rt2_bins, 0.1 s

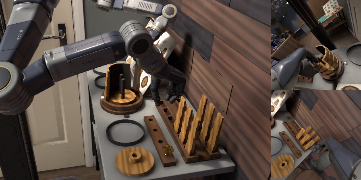R 398 -371 274, 0 0 -100, 94 34 0, 26, tips 15 26 124, 24 67 125, 6 67 125, -10 40 66, -21 39 59. L 439 101 195, -16 -6 -98, 92 36 -18, 4, tips 14 -35 124, 24 -54 126, 6 -56 125, -10 -43 56, -22 -42 51. Base. Camera 149 -1027 703, 21 84 -50, 97 -23 3

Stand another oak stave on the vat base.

0 128 128 128 128 128 128 187 128 128 128 128 128 128 128 128 128 128 128 128 128 128 128 127 129 127 128 129 138 255 128 128 128 128 128 128 128 128 128 128 128 128 128 128 128 128 128 128
